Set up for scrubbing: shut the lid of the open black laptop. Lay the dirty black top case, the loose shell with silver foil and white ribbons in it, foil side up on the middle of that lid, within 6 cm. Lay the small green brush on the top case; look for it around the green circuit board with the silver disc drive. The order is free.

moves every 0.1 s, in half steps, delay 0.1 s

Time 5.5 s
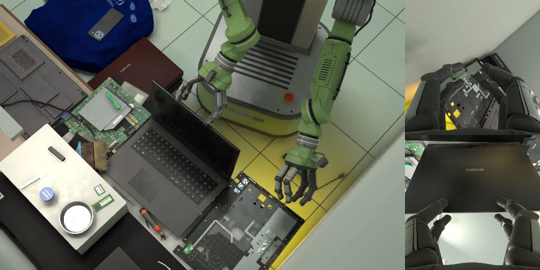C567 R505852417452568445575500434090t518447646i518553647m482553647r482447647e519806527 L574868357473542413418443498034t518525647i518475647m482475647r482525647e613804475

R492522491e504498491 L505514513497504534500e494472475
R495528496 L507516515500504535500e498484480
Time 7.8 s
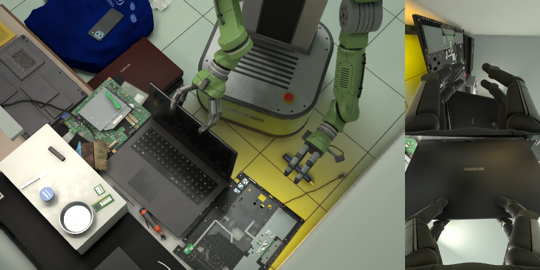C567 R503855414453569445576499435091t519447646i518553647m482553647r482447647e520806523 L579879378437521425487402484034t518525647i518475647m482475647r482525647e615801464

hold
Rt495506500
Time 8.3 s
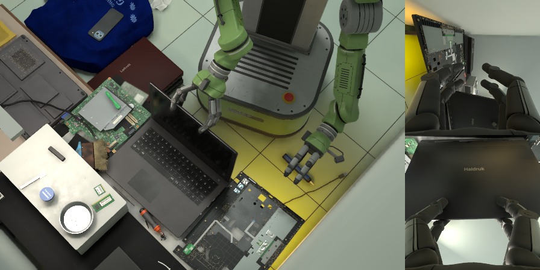C567 R503855414453570445575499434090t519447646i518553647m482553647r482447647e520806523 L579879378437521425487402484034t518525647i518475647m482475647r482525647e615801464

R474530476504500500500
R465530465510500494500m500505498r500504500
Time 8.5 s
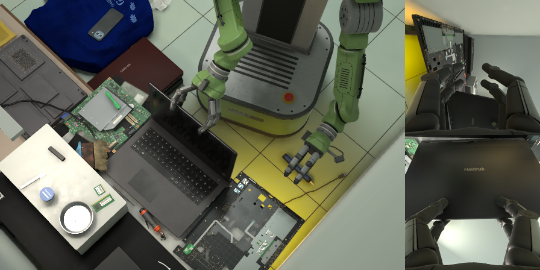C567 R502855413454571446575499434090t519447646i518553647m482553647r482447647e521806521 L579879378437521425487402484034t518525647i518475647m482475647r482525647e615801464

R456532454515502491500
R446534446517502490500
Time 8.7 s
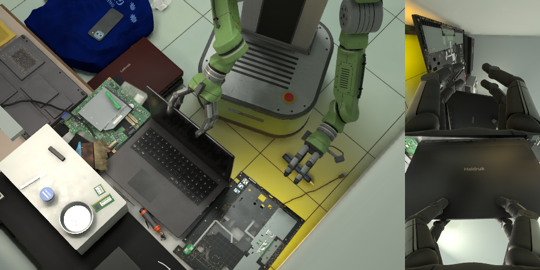C567 R499855409458576451575499434090t519447646i518553647m482553647r482447647e522806514 L579879378437521425487402484034t518525647i518475647m482475647r482525647e615801464

R443538443518500487500m500505499
R445542444519502489500t494506501i500502501
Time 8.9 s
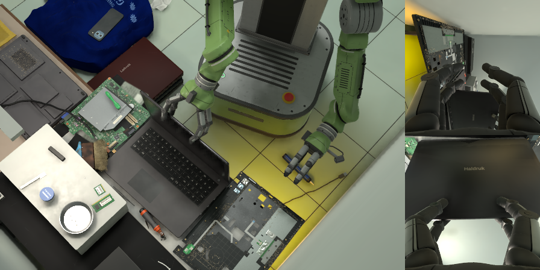C567 R494856404464583457575499434090t519447646i518553647m482553646r482447647e521806504 L579880378437521425487402484034t518525647i518475647m482475647r482525647e615801464

R446544446517502490500t494505502
R449546447515502491500r500503500
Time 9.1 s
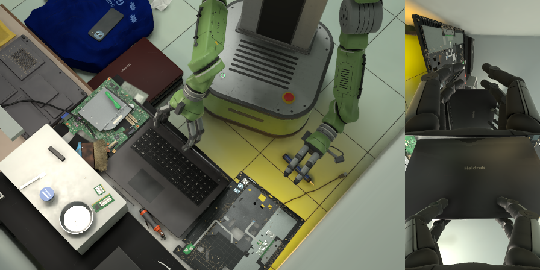C567 R489858398471589465575499434090t519448646i518554646m482553646r482448647e518804493 L579880378437521425487402484034t518525647i518475647m482475647r482525647e615801464

R451548450512500493500
R456548454510500494500t493505501i500501502r500502500
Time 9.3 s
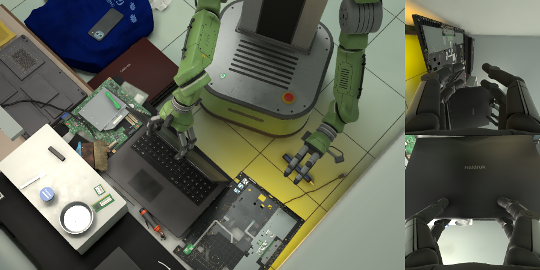C567 R484860393477594473575499434091t519448647i518554646m482553647r482448647e514800482 L579880378437521425487402484034t518525647i518475647m482475647r482525647e615801464

R462544460507500496500 L499502498
R471534471502500499500t492504501i500499503
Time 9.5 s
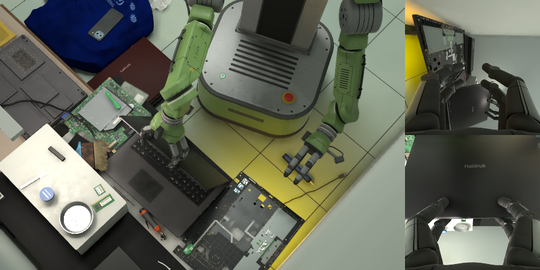C567 R480864389483596480575499434091t520448647i518555646m482553647r482448647e510795473 L579880377437521425487402484034t518525647i518475647m482475647r482525647e615801464

R485520486498500504500
R499500503496500505500i500497502r500500499
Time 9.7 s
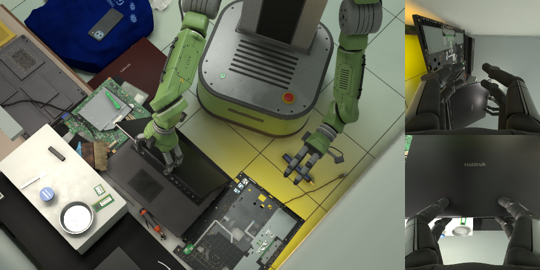C567 R478865386485597483574500433092t518448647i518556647m482554647r482449647e509793469 L579880377437521425486402484034t518525647i518475647m482475647r482525647e615801464

R510486513m500503499
R520478521t497502500i500502501
